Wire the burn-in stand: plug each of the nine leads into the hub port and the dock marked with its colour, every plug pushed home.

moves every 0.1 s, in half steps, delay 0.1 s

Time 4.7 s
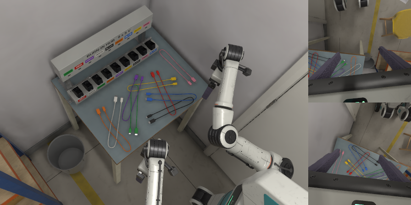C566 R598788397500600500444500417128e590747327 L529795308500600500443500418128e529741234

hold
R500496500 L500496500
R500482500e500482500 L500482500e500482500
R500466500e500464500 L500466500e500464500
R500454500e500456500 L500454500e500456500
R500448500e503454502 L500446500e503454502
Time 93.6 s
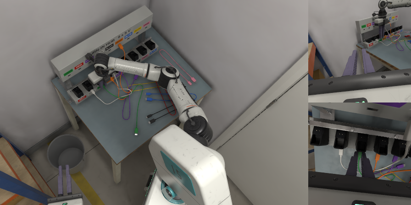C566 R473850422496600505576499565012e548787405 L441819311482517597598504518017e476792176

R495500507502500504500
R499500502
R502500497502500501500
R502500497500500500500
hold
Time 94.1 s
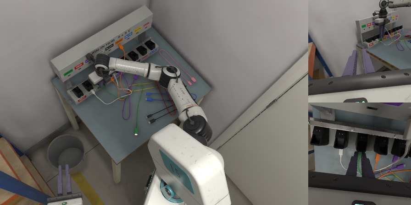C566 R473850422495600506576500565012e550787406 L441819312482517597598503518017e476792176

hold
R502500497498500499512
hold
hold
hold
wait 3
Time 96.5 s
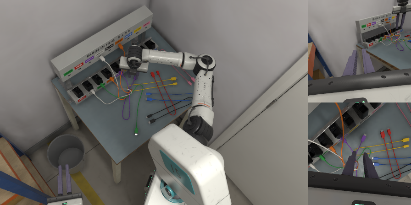C566 R516836432503599514597500477024e588767411 L441819311482517597598503518017e476792176

R532552538501532498500
R498550540501516498500
R477534540
R473516535
R479506522502500501500
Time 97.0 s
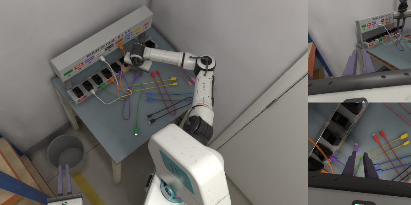C566 R517847442507599514592499462024e584773411 L441819311482517597598503518017e476792176

R490500510
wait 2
R500500500
hold
R500502500
R500506500501500498500
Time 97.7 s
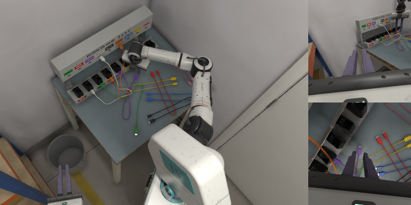C566 R515847443506599515592500462024e583774411 L441819311482517597598503518017e476792176

R500516500503502500500
R500530500503502500500
R500544500503502500500
R500554500
R498554499
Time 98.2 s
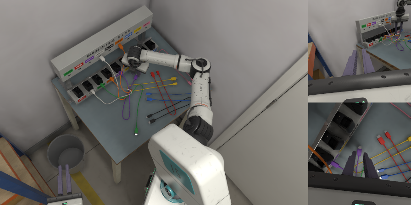C566 R515856443507598517592500460024e581778411 L441819311482517597598503518017e476792176

R500548500
R500536500
R500520500
R500508500
hold
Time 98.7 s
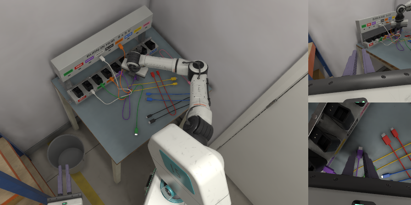C566 R515864443507598517592500460024e580781410 L441819311482517597598503518017e476792176

hold
R500500500500500500476
hold
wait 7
R499500502
hold
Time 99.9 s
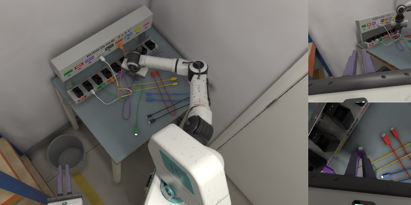C566 R515864443507598517592500460016e580781410 L441819311482517597598503518017e476792176

hold
hold
R500492500
R500480500
R500450500
R498422499
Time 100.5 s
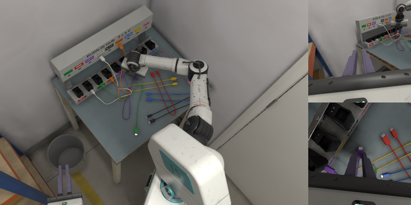C566 R515861443507598517592500460016e581779411 L441819311482517597598503518017e476792176

R492398497500494500500
R482384494500486497500
R454380485500470497500
R426388477500452500500
R402410469500436500500
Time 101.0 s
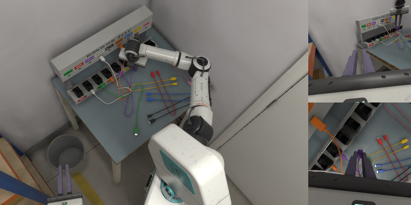C566 R508832441504598518597500477016e576775412 L441819311482517597598503518017e476792176

R388436465503426500500
R382466463503424500500
R383488464502424501500
R394500469500430503500
R410506478502442504500
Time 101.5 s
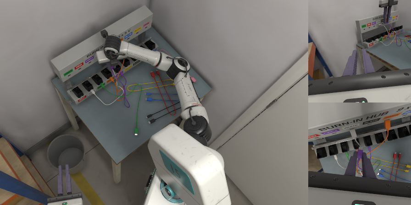C566 R478820432492598518590499544016e552777409 L441819311482517597598503518017e476792176

R434512493500462503500
R457516509502480501500
R472518519
R481518521
R487512515
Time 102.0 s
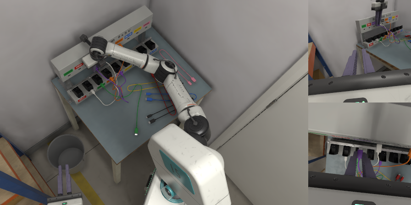C566 R464823432487598516576500565016e542778406 L441819311482517597598503518017e476792176

R493506507
R498502503
hold
hold
R498500503
R494498508
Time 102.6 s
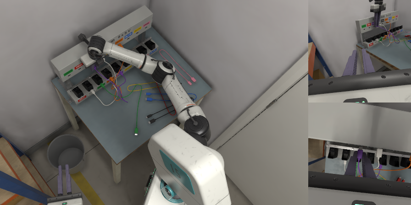C566 R462825434487598516577500564016e541777405 L441819311482517597598503518017e476792176

R492498511
R492500511502500501500
R489500512503500502500
R487500515
R486500517502500504500
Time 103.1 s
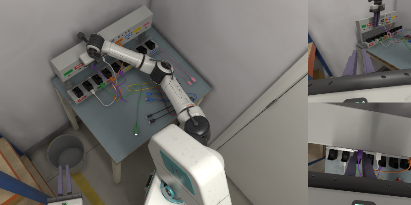C566 R461824436487598516576499565016e539776404 L441819311482517597598503518017e476792176

R484500518504500505500
hold
R488500516
hold
hold
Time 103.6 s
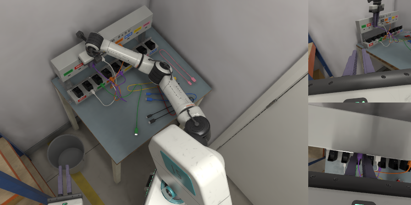C566 R460824437487598515576500565016e538776404 L441819311482517597598504518017e476792176

R493500510
R497500505505500503500
R499500502502500501500
R501500498
hold
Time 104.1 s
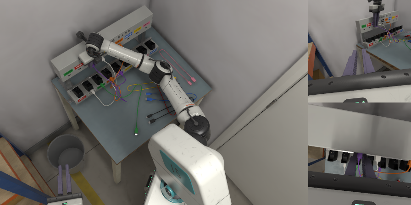C566 R460824437487598516576500565016e539776405 L441819311482517597598503518017e476792176

R502500497
hold
hold
R500498500500500500500
hold
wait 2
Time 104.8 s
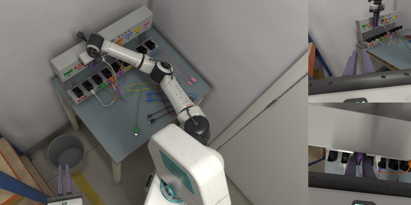C566 R460824437486598516576500565016e539777405 L441819311482517597598503518017e476792176

R501500498500500500510
hold
R501500498498500499500
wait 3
R501500498
R502496497
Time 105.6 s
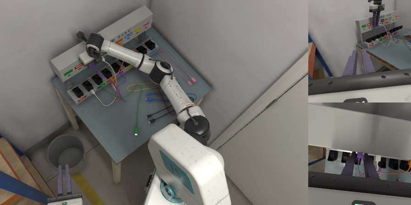C566 R460824436487598516576500565026e539776405 L441819311482517597598503518017e476792176

R504492498
R507480493
R515470486
R532470483500492500500
R553478484498484499494
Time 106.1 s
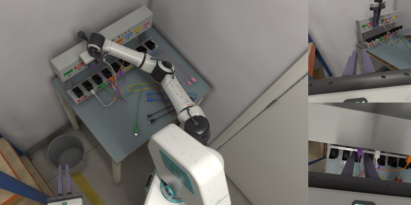C566 R463819434486598516576500566026e543776407 L441819311482517597598503518017e476792176

R577490481498474499500
R597498481497466498500
R610500480497462498500
R614500478497460498500
R615500476498460496500
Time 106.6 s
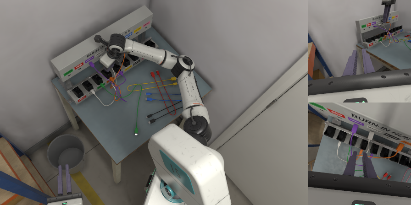C566 R487817429483598511554500584020e573772412 L441819312482517597598503518017e476792176

R614502478498458496500
R614510478497458498500
R614520478495460497500
R611546478498462496500e591402452
R603576480500464497500
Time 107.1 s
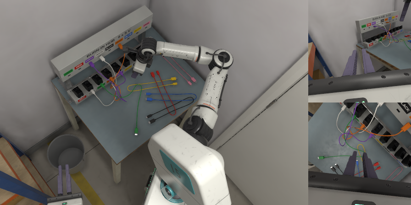C566 R518821423483598504519499598020e605747404 L441819311482517597598503518017e476792176

R579598485498472499500
R555608492498480499500
R530602496498490499500
R511586498
R501556498
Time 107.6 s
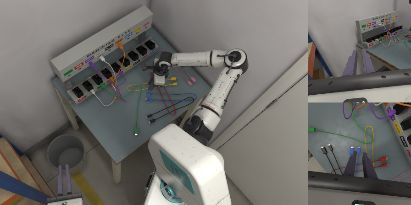C566 R534847420484599500499500600020e607744403 L441819311482517597598503518017e476792176

R500528500
R500510500
hold
hold
R500504500500498500500
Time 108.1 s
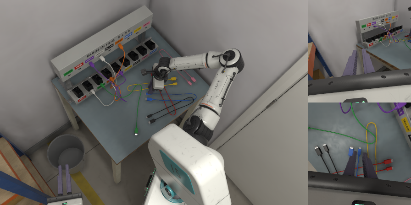C566 R534853420484599500499500600020e606745404 L441819311482517597598503518017e476792176

R499510502500498503500
R499524502500498503500
R502536501500498503500
R500540500
R500538500
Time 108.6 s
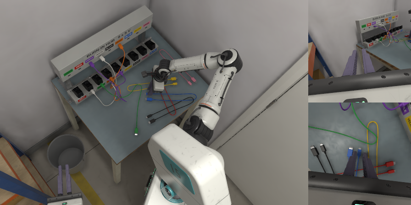C566 R534860420482598500497500600020e604748405 L441819311482517597598503518017e476792176

R500528500
R500514500
hold
hold
R500500500500500500480
hold
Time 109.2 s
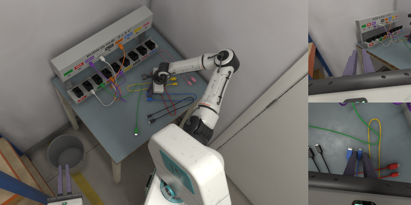C566 R534864420482598500498500600020e603750406 L441819311482517597598503518017e476792176

hold
hold
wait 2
R500494500
R500482500
R500456503
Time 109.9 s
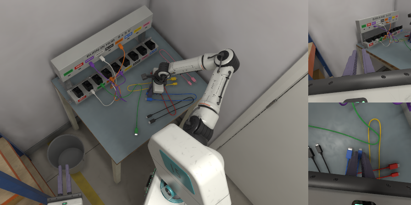C566 R534863420482598500498500600012e603749406 L441819311482517597598503518017e476792176

R501432508500502500500
R506414526499512502500e532466476
R512408548499524502500e533470474
R520424575500538500500
R525446596500548500500
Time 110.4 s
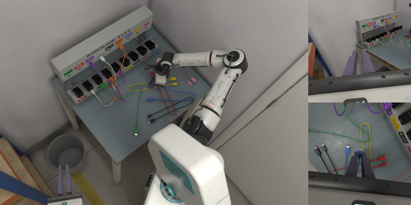C566 R536843428481598502511500599012e610741400 L441819311482517597598503518017e476792176

R530472607500552500500
R532492611502554501500
R531500612502556501500
R529502608503554500500
R526510595503546500500
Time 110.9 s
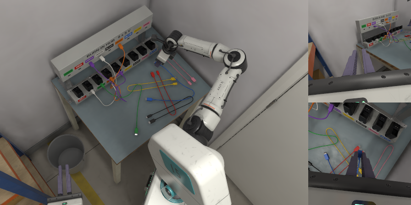C566 R544837457484598510558501582012e606745403 L441819311482517597598503518017e476792176

R522520577503538500500
R512532553503524500500
R500542532503512500500
R489540522
R485532521
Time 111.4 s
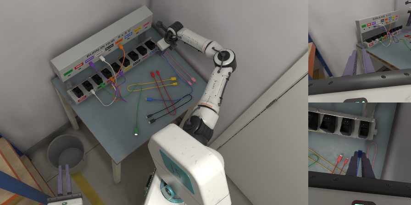C566 R547845473487598515576500565012e599754408 L441819311482517597598503518017e476792176

R483524520
R484518518
R488510514
R493504507
hold
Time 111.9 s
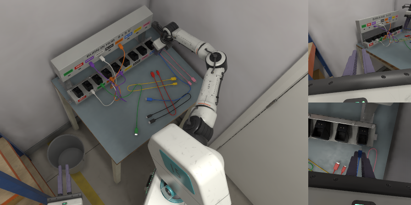C566 R543850477487598515576500565012e595761410 L441819311482517597598503518017e476792176

R500500500
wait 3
R498500503
R495500507
R493500510
R493500510502500501500
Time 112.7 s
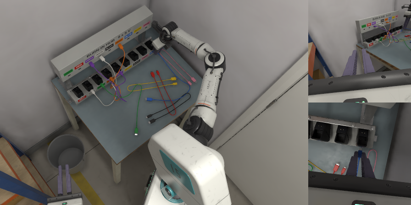C566 R543851478487598515576500565012e593762410 L441819311482517597598503518017e476792176

R490500510503500502500
R489500512
R487500515505500503500
R484500518
R482500522
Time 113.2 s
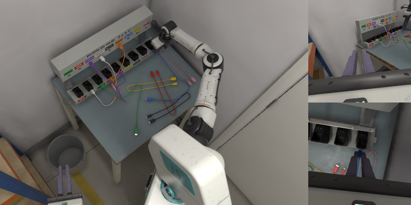C566 R542851479487598516576500565012e592764410 L441819311482517597598503518017e476792176

R482500522
R483500520505500506500
hold
hold
R491500513505500503500
